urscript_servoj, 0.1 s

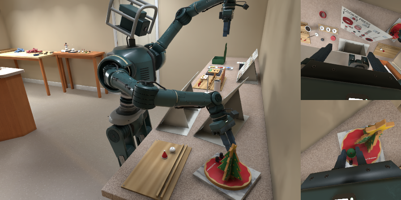R joints 89 38 -103 89 -121 70 82, 602 -234 1006, 46 -20 -86, -38 -93 1, 29. L joints 147 22 -137 52 -39 109 -163, 489 260 1408, 0 0 -100, 0 -100 0, 110. Torso joints 488. Base. Camera 617 -1005 1522, -40 83 -39, 90 42 -4
servoj([1.5598, 0.6661, -1.7990, 1.5474, -2.1118, 1.2267, 1.4236]) # right
rq_move(188) # right
servoj([2.5722, 0.3766, -2.3909, 0.9163, -0.6810, 1.9084, -2.8397]) # left
rq_move(0) # left
set_torso([0.488])
set_base([0.000, 0.000, 0.0000])

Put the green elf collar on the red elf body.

servoj([1.5394, 0.6586, -1.8046, 1.5370, -2.1293, 1.2110, 1.4338]) # right
rq_move(194) # right
servoj([2.5713, 0.3763, -2.3909, 0.9149, -0.6812, 1.9087, -2.8404]) # left
